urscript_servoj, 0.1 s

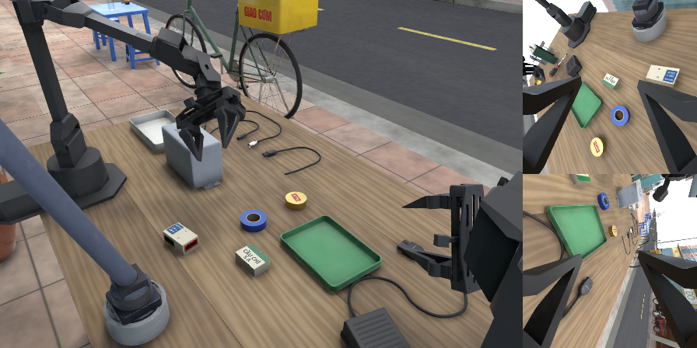R joints 8 4 124 75 66 -17, 383 -239 151, 4 90 -43, 28 40 87, 66. L joints 37 -1 115 60 69 32, 243 123 190, -38 -73 -57, -47 68 -56, 66. Camera -115 -482 577, 52 66 -54, 78 -63 -1
servoj([0.1469, 0.0757, 2.1592, 1.3175, 1.1606, -0.3025]) # right
rq_move(0) # right
servoj([0.6537, -0.0210, 2.0120, 1.0486, 1.1986, 0.5530]) # left
rq_move(0) # left

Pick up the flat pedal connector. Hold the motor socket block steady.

servoj([0.1601, 0.1214, 2.1099, 1.2824, 1.1396, -0.4831]) # right
servoj([0.7283, 0.0350, 1.9509, 0.9289, 1.2360, 0.4834]) # left
